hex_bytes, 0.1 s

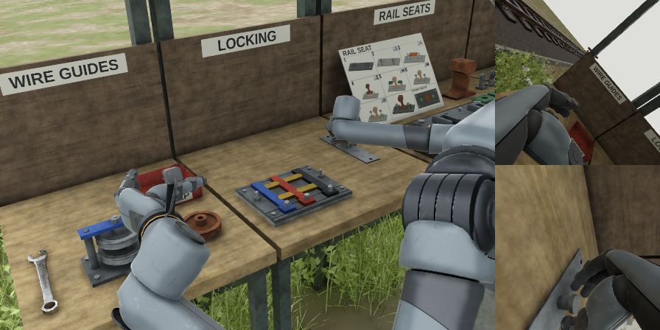R 293 629 1415, 54 77 35, -54 0 84, 37, tips 17 21 123, 26 73 125, 6 75 125, -13 40 66. L -153 356 669, 29 11 95, 96 -10 -28, 96, tips 17 13 122, 29 -106 123, 6 -107 125, -18 -107 121. Base. Camera 663, -2 44 90, 100 6 0

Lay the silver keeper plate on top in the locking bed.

80480080C800800800A6F7FF8477F68007E47F88008008008008007EC800800800800800800000800800800800800800800800800800800800800800800
